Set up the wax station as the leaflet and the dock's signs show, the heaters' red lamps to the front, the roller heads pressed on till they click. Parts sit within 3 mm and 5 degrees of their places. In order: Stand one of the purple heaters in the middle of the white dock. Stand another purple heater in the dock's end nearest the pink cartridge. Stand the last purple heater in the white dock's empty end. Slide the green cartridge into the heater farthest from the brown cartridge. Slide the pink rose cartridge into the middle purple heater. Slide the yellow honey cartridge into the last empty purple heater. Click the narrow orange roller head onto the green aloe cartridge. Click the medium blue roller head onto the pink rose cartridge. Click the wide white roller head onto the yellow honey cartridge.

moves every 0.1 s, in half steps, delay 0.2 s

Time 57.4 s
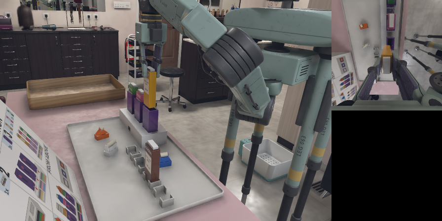C524 R496553453500600499589500545024e537526382

R502514507
R500510503
R500506500
hold
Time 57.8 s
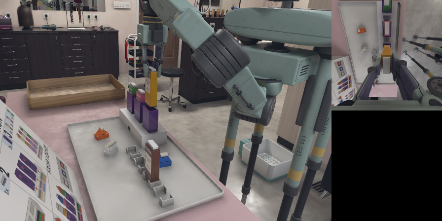C524 R496555457500600500589500545024e536527383

hold
R500500500
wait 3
R499504499
R499508499
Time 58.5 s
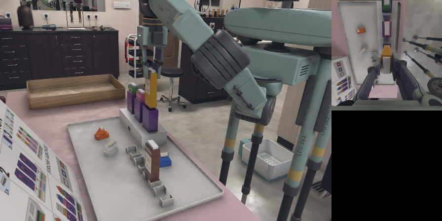C524 R496556457500600500589500545024e536527382

R500512497
R501512499
R500508500
hold
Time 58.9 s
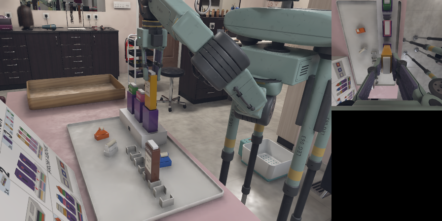C524 R496558457500600500589500545024e536528382

hold
hold
R500510500
R500524500
R500546500
